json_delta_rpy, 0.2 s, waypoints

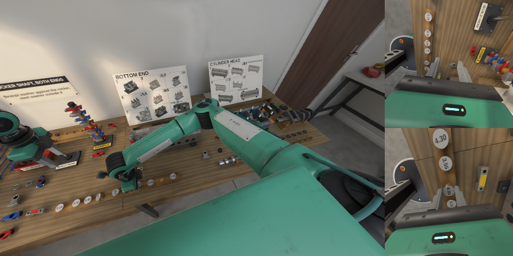R 399 157 844, 0 1 -100, 100 -3 0, 30. L 522 394 1027, 0 0 -100, 100 -3 0, 45. Base. Camera 129 -22 1478, 62 -22 -76, -33 -94 0

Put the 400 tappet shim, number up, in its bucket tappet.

{"right": {"position": {"x": 5.6, "y": -7.0, "z": 38.1}, "grip": 0.20}, "left": {"position": {"x": -0.1, "y": 0.0, "z": 0.1}}, "base": {"forward": 0.0, "left": -0.2, "turn_left": 0.0}}
